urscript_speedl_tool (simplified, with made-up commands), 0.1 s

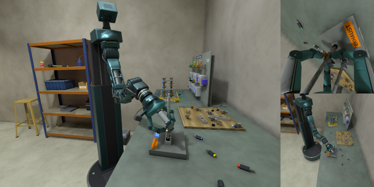R 110 255 491, 55 82 -17, -12 28 95, 23, tips 0 -19 137, 18 10 135, -17 10 138. Base. Camera 342, -1 20 98, 100 3 0

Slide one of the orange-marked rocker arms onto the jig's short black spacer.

speedl(in_tool([0.040, 0.020, 0.066, 0.00, 0.00, 0.00]), a=5)
rq_move(241)
set_thumb([0.000, 0.000, 0.000])
set_index([0.000, 0.000, 0.000])
set_middle([0.000, 0.000, 0.000])
set_base([0.000, 0.000, 0.00])
